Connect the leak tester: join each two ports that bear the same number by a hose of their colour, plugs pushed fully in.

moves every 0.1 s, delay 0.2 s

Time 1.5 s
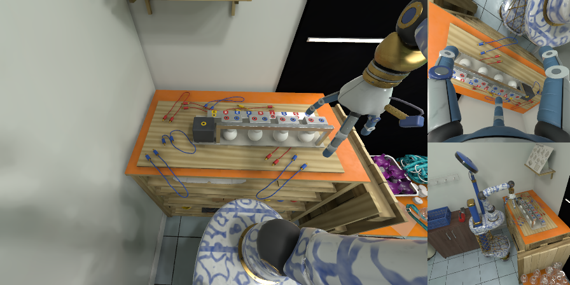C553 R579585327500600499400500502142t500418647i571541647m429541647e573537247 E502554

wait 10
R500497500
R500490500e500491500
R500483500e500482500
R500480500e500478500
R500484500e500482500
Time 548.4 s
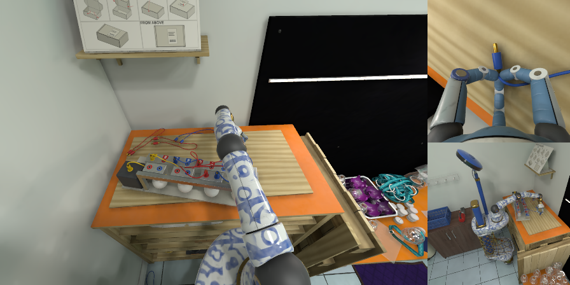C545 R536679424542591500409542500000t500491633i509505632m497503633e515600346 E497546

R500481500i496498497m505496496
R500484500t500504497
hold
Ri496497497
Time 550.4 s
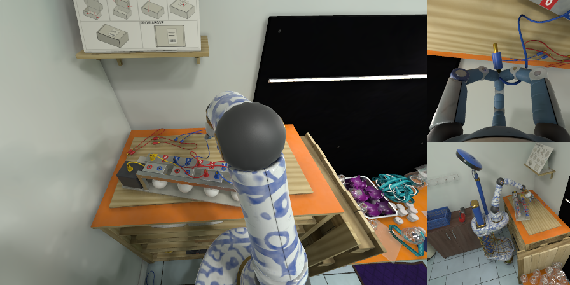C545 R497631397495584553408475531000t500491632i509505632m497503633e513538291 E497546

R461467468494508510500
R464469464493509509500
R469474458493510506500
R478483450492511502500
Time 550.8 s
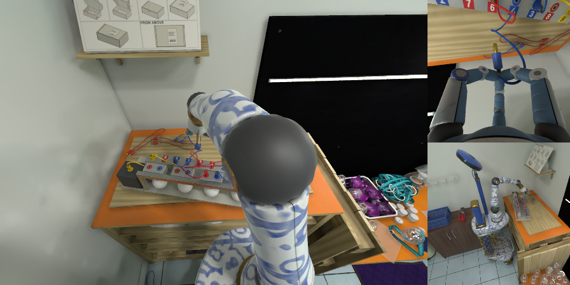C545 R480616383488586550418463544000t500491632i509505632m497503633e517534280 E497546

R490500447498514497500
R504521453509517490500
R508534465515515488500
R505538482512509492500
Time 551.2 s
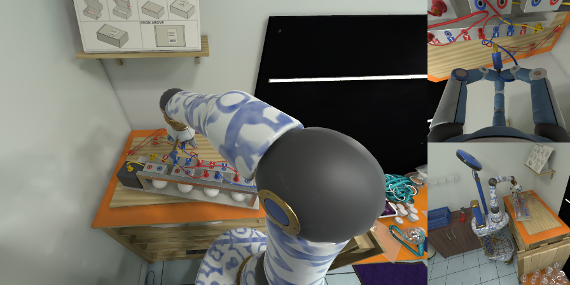C545 R473613362497587548429464560000t500491632i509505632m497503633e525532272 E497546

R502535493506504497500
R502523498501502499500
R501510499
R501503500
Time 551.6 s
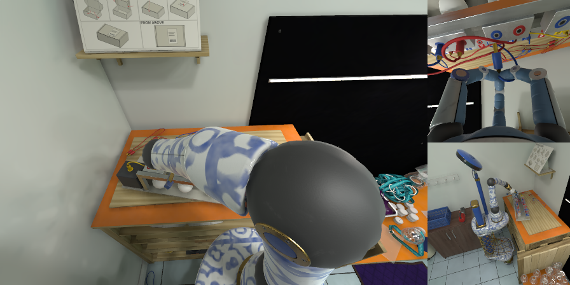C545 R476628355512579561432462563000t500491632i509505632m497503633e517533271 E497546

hold
hold
hold
hold
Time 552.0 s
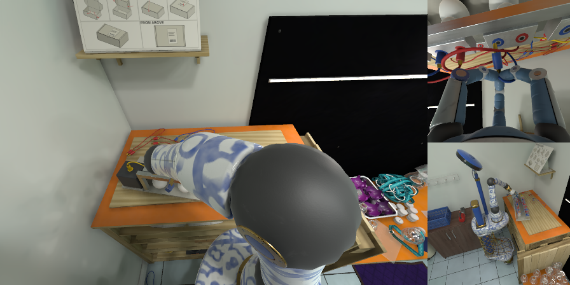C545 R476629355512579560433462563000t500491632i509505632m497503633e517533271 E497546

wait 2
R500504504
R499507508
R499508510
R500508510
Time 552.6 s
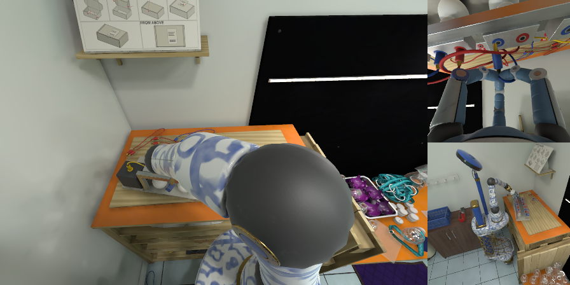C545 R476631356512579560433462564000t500491632i509505632m497503633e514534271 E497546

R500506508
R500504505
R501502503
R501502502
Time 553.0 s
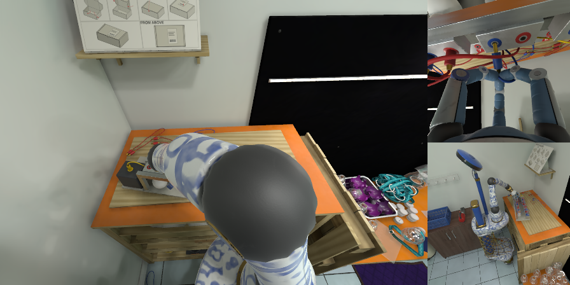C545 R475634360512579560433462564000t500491632i509505632m497503633e510536272 E497546

R500502499
R499502496498500501500
R500500495496500501500
R500499495495500501500
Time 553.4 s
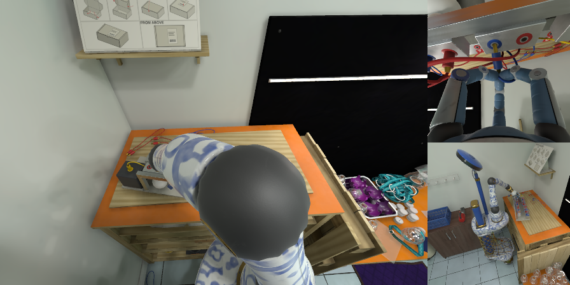C545 R475634360512580559433463564000t500492632i508506631m498503632e510536272 E497546

R499498494493500501500t500506496
R498498493492500502500
R497498492491500502500
R498499492490500502500
